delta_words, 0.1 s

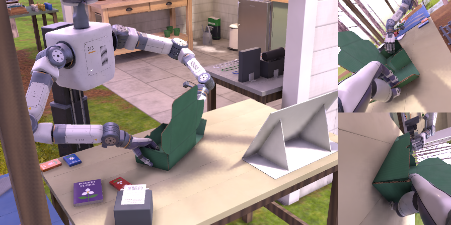R -114 861 1462, 50 83 -26, 59 -10 80, 6, tips 13 36 124, 21 55 124, 4 58 124, -13 59 121, -28 61 109. L 57 826 1765, -16 95 -28, 47 32 82, 2, tips 15 -37 125, 21 -54 126, 4 -55 126, -12 -55 121, -28 -53 110. Base. Camera 880, -2 40 92, 100 5 0

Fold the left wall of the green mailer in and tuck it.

R left 1 down 7 tipright 1 close 6t503512496i499496498m500498499r500498499l500498500 L left 12 up 29 near 20 tipaway 5 tipright 3 close 2t501486494i500507497m500502498r500504500l500500500
